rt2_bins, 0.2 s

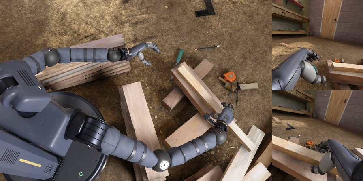R 494 -696 201, 44 27 -85, 83 -48 28, 62, tips 15 8 124, 21 86 126, 4 85 125, -12 86 122, -28 87 110. L 606 -275 281, 9 -78 -62, -94 15 -31, 68, tips 15 -5 125, 21 -88 126, 4 -88 125, -12 -89 122, -27 -91 109. Camera -72 -447 1575, 33 13 -93, 39 -92 1

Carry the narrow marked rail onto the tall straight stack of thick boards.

0 128 128 125 128 128 128 108 128 129 128 128 126 128 128 126 128 128 126 128 128 126 128 128 128 128 128 128 128 75 128 128 128 128 128 128 128 128 128 128 128 128 128 128 128
